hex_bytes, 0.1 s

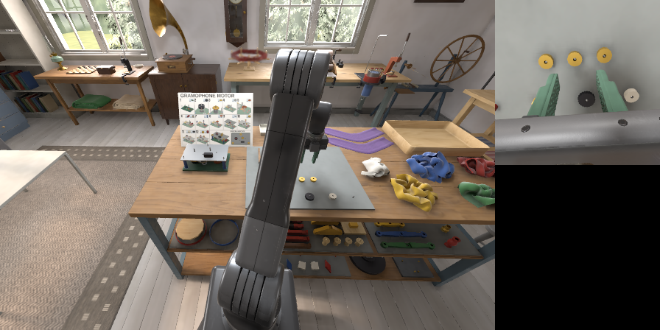R 263 548 656, 0 100 0, 100 0 -3, 44. Base. Head 3 41. Camera 679, 0 66 75, 100 0 0

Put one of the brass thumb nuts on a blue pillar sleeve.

7E889D8D68008008009A8800800800800800
